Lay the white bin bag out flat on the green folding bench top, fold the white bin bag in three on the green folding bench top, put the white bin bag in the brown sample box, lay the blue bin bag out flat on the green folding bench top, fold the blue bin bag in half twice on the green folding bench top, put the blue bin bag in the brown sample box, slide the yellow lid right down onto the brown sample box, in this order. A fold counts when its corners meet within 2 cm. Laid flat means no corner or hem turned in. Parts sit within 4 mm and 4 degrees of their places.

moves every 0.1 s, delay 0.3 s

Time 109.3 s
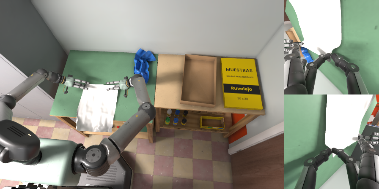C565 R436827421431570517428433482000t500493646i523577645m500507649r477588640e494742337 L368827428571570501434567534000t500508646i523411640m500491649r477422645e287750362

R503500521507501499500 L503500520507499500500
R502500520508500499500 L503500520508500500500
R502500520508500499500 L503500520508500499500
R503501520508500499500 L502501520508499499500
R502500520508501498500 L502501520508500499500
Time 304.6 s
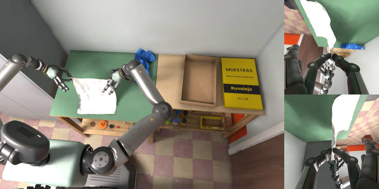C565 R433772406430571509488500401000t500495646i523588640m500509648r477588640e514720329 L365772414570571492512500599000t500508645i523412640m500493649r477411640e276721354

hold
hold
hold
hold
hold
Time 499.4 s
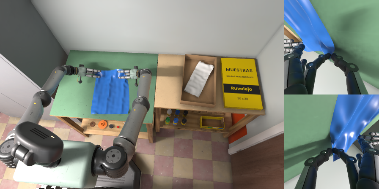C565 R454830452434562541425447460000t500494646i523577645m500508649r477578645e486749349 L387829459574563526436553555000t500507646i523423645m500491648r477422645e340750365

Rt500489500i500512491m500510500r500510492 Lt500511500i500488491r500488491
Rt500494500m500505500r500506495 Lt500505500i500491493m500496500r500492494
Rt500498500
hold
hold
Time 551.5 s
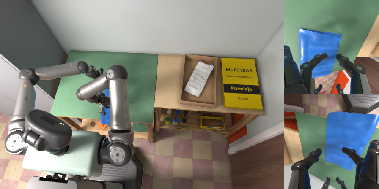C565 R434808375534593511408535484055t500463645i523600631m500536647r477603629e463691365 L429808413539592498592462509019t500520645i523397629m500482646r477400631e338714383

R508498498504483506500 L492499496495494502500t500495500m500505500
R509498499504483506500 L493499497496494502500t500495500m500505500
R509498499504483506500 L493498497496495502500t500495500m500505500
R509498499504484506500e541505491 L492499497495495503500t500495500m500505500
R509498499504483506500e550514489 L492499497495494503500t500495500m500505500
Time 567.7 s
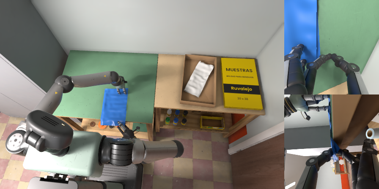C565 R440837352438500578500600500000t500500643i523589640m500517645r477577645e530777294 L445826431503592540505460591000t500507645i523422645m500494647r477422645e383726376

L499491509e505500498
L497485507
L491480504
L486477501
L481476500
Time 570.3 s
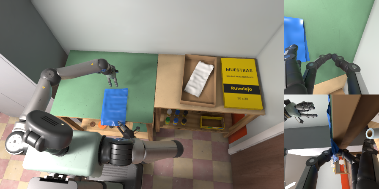C565 R440837352438500578500600500000t500500643i523589640m500517645r477577645e530777294 L432805439502591540505460591000t500508645i523410638m500494647r477410638e369714381

hold
Lt500498498
Lm500503498
hold
Lt500498499
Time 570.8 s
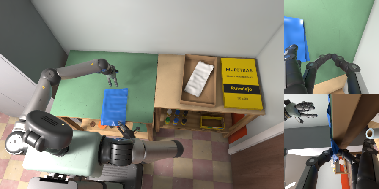C565 R440837352438500578500600500000t500500643i523589640m500517645r477577645e530777294 L432805439502591540505460591000t500508645i523410638m500494647r477410638e369714381

hold
hold
hold
hold
hold
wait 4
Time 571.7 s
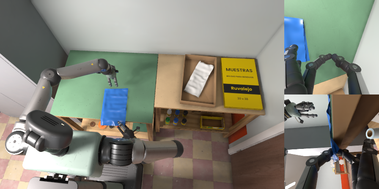C565 R440837352438500578500600500000t500500643i523589640m500517645r477577645e530777294 L432805439502591540505460591000t500509644i523410638m500494646r477410638e369714381

hold
hold
hold
hold
hold
hold
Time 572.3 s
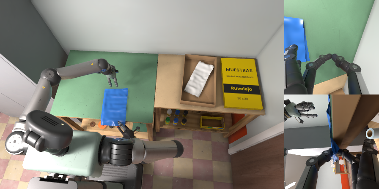C565 R440837352438500578500600500000t500500643i523589640m500517645r477577645e530777294 L432805439502591540505460591000t500509644i523410638m500494646r477410638e369714381

hold
hold
hold
hold
hold
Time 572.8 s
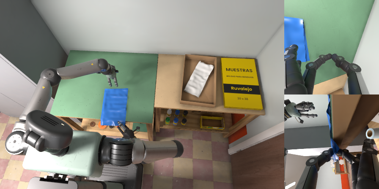C565 R440837352438500578500600500000t500500643i523589640m500517645r477577645e530777294 L432805439502591540505460591000t500509644i523410638m500494646r477410638e369714381

hold
hold
hold
hold
hold
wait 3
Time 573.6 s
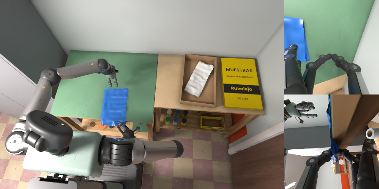C565 R440837352438500578500600500000t500500643i523589640m500517645r477577645e530777294 L432805439502591540505460591000t500509644i523410638m500494646r477410638e369714381

hold
hold
hold
hold
hold
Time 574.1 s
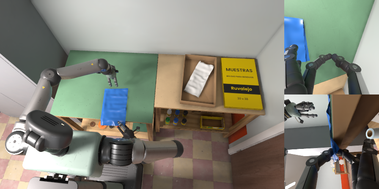C565 R440837352438500578500600500000t500500643i523589640m500517645r477577645e530777294 L432805439502591540505460591000t500509644i523410638m500494646r477410638e369714381

hold
hold
hold
hold
hold
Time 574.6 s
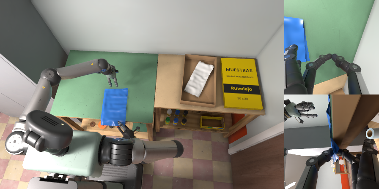C565 R440837352438500578500600500000t500500643i523589640m500517645r477577645e530777294 L432805439502591540505460591000t500509644i523410638m500494646r477410638e369714381

hold
hold
hold
hold
hold
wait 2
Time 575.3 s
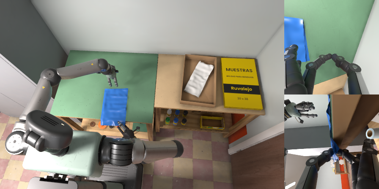C565 R440837352438500578500600500000t500500643i523589640m500517645r477577645e530777294 L432805439502591540505460591000t500509644i523410638m500494646r477410638e369714381

hold
hold
hold
hold
hold
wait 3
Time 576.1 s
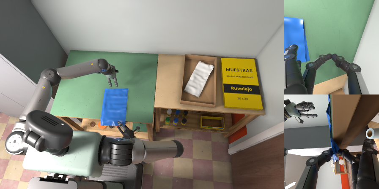C565 R440837352438500578500600500000t500500643i523589640m500517645r477577645e530777294 L432805439502591540505460591000t500509644i523410638m500494646r477410638e369714381

hold
Rt500505498
Rt500502499i500502498m500493498r500504498
Rt500494501i500504497m500495500r500514492
Rt500487501i500512491m500497501r500518490
Rt500486501i500512491m500498501r500519488
Rt500488501r500514490
Rt500494500
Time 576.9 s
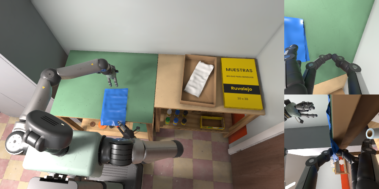C565 R440837352438500578500600500000t500497644i523588640m500515646r477585641e530777294 L432805439502591540505460591000t500509644i523410638m500494646r477410638e369714381

Rt500497500i500504496
hold
R499500499i500503497 Lm500504498
hold
R500501499 Lm500504499
R500501499
R499501499
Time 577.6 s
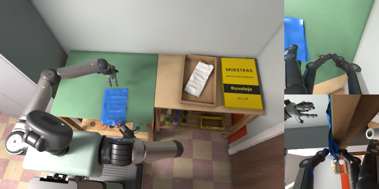C565 R440837352438500578500600500012t500484645i523599632m500514647r477602629e530777294 L432805439502591540505460591000t500509644i523410638m500494646r477410638e369714381

R500501499i500504496
R501501498
R503500497
R505500495
R506499494
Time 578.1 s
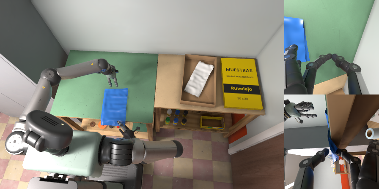C565 R440838352438500578500600500012t500484645i523599632m500514647r477602629e530778294 L432805439502591540505460591000t500509644i523410638m500494646r477410638e369714381

R507499494
R507499494
R507499494
R506499494 Lm500503498
R504499495
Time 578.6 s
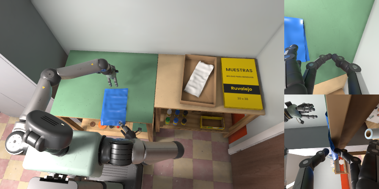C565 R444838350438500578500600500012t500484645i523599632m500514647r477602629e531776293 L432805439502591540505460591000t500509644i523410638m500494646r477410638e369714381

R502499497
hold
hold
hold
hold
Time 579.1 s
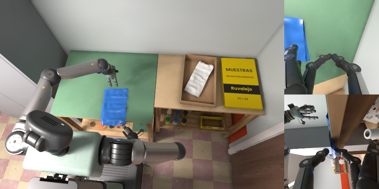C565 R447838347438500578500600500012t500484645i523599632m500514647r477602629e532775291 L432805439502591540505460591000t500509644i523410638m500494646r477410638e369714381

hold
R499499499
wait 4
Ri500503497m500499500
Rt500504500m500496500
Rm500495500
Rt500504500m500495500
Rt500504500m500495500
Rt500504500m500495500
Rt500504500m500495500
Rt500504500m500495500
Rt500505500m500494499
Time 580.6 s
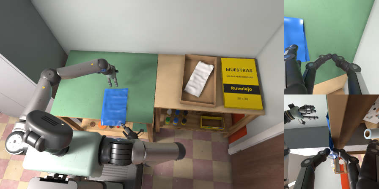C565 R447838347438500578500600500003t500488645i523599633m500509647r477602629e532775291 L432805439502591540505460591000t500509644i523410638m500494646r477410638e369714381

Rt500506500m500493499
Rt500503499m500495498
Rt500507497i500503497m500489495r500499501
R499498500t500510495i500499501m500484492r500495504
Ri500496503m500484493r500492506
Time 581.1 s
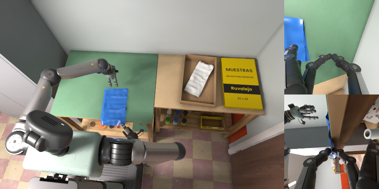C565 R447838347438500578500600500000t500490647i523599633m500507649r477602629e532775291 L432805439502591540505460591000t500509644i523410638m500494646r477410638e369714381

Ri500494504r500493505
Ri500494504r500494505
Ri500493504r500493504
Ri500493504r500493504
Ri500493504r500493504
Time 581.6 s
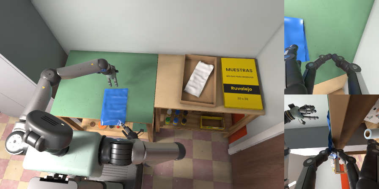C565 R447837347438500578500600500000t500491646i523593637m500506648r477595635e533775291 L432805439502591540505460591000t500509644i523410638m500494646r477410638e369714381

Ri500493504r500493504
Ri500493504r500493504
Ri500494503r500493504
Rr500494503
Ri500497501
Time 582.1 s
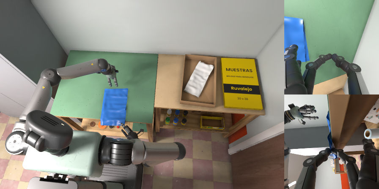C565 R447837347438500578500600500000t500490646i523583643m500506648r477585642e532775291 L432805439502591540505460591000t500509644i523410638m500494646r477410638e369714381

hold
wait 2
R499498499
R499497499
R499496500
R499494500
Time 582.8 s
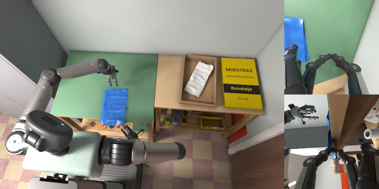C565 R447837347438500578500600500000t500490646i523577645m500506648r477578645e533775291 L432805439502591540505460591000t500509644i523410638m500494646r477410638e369714381

R499493500
R499493500
R499494502
R499496504
R500498505
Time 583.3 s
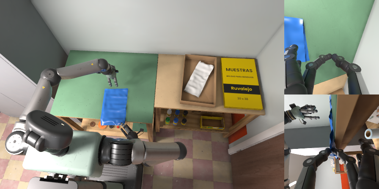C565 R447835348438500578500600500000t500490646i523577645m500506648r477578645e534773291 L432805439502591540505460591000t500509644i523410638m500494646r477410638e369714381

R500499505
R500500504
R500500503
R499499502
R499499501
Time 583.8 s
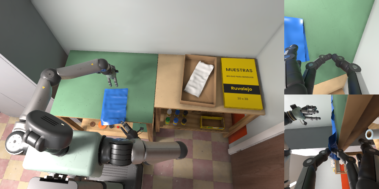C565 R447833350438500578500600500000t500490646i523577645m500506648r477578645e535772292 L432805439502591540505460591000t500509644i523410638m500494646r477410638e369714381

hold
R499499500
Lm500504499
hold
hold
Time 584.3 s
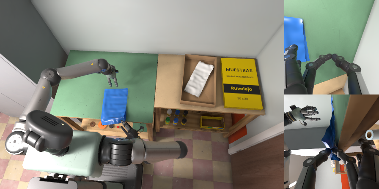C565 R447834351438500578500600500000t500490646i523577645m500506648r477578645e534772292 L432805439502591540505460591000t500509644i523410638m500494646r477410638e369714381

hold
hold
hold
hold
hold
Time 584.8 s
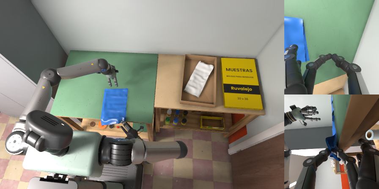C565 R447834351438500578500600500000t500490646i523577645m500506648r477578645e535772292 L432805439502591540505460591000t500509644i523410638m500494646r477410638e369714381

hold
hold
hold
hold
hold
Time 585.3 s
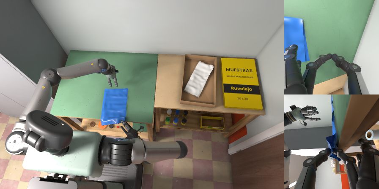C565 R447834351438500578500600500000t500490646i523577645m500506648r477578645e535772292 L432805439502591540505460591000t500509644i523410638m500494646r477410638e369714381

hold
hold
hold
hold
hold
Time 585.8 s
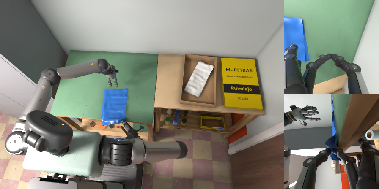C565 R447834351438500578500600500000t500490646i523577645m500505648r477578645e535772292 L432805439502591540505460591000t500509644i523410638m500494646r477410638e369714381

hold
hold
hold
hold
hold
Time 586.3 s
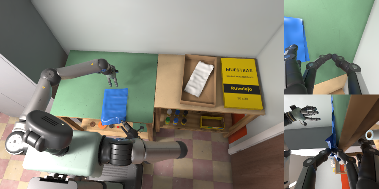C565 R447834351438500578500600500000t500490646i523577645m500505648r477578645e535772292 L432805439502591540505460591000t500509644i523410638m500494646r477410638e369714381

hold
hold
Lm500503498
hold
hold
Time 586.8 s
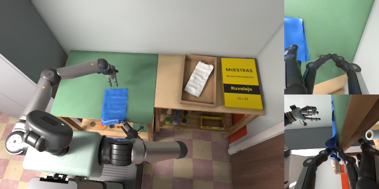C565 R447834351438500578500600500000t500490646i523577645m500505648r477578645e535772292 L432805439502591540505460591000t500509644i523410638m500494646r477410638e369714381

Lm500503499
hold
hold
hold
hold
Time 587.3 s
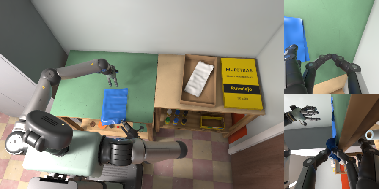C565 R447834351438500578500600500000t500490646i523577645m500505648r477578645e535772292 L432805439502591540505460591000t500509644i523410638m500494646r477410638e369714381

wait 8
Lm500504498
hold
hold
Lm500504499
hold
hold
hold
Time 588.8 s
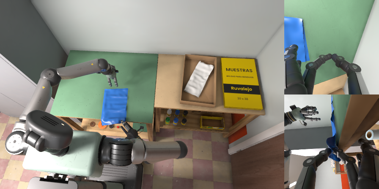C565 R447834351438500578500600500000t500491646i523577645m500505648r477578645e535772292 L432805439502591540505460591000t500509644i523410638m500494646r477410638e369714381

hold
hold
hold
hold
hold
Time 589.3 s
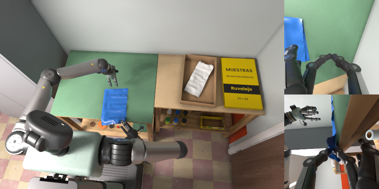C565 R447834351438500578500600500000t500491646i523577645m500505648r477578645e535772292 L432805439502591540505460591000t500509644i523410638m500494646r477410638e369714381

hold
L499500493
L499500484
L498501472
L499503461
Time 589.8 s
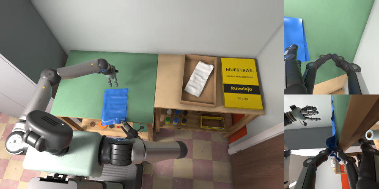C565 R447834351438500578500600500000t500491646i523577645m500505648r477578645e535772292 L432805439502591540505460591000t500509644i523410638m500494646r477410638e369714381

L499505453m500503498
L499505449e496498500
L500505446e504492498
L500505445500500500500e511487496
L500506447e516484494
